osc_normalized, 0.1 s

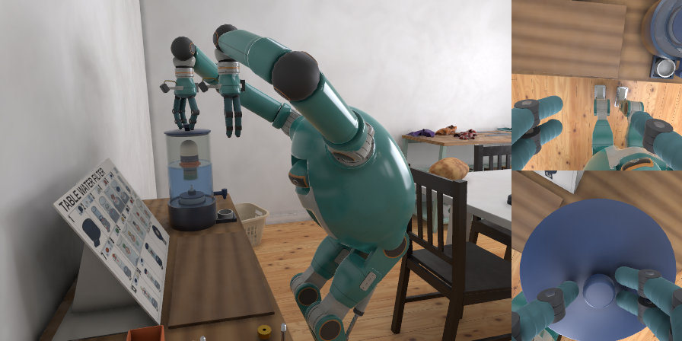R 519 -54 343, 1 -2 -100, 53 -85 2, 33, tips 0 -25 145, 12 24 147, -12 24 147. L 400 151 342, -1 0 -100, 1 -100 0, 59, tips 0 39 145, 12 -37 146, -12 -38 146. Base. Camera 515 1054 438, -19 -95 -23, -98 20 -2

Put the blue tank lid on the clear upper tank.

[-0.009, -0.014, 0.049, 0.026, -0.056, 0.000, 0.48, 0.000, 0.000, 0.000, 0.000, 0.000, 0.000, 0.000, 0.000, 0.000, 0.000, 0.000, 0.000, 0.000, 0.000, 0.000, 0.05, 0.000, 0.000, 0.000, 0.000, 0.000, 0.000, 0.000, 0.000, 0.000, 0.000, 0.000, 0.000]
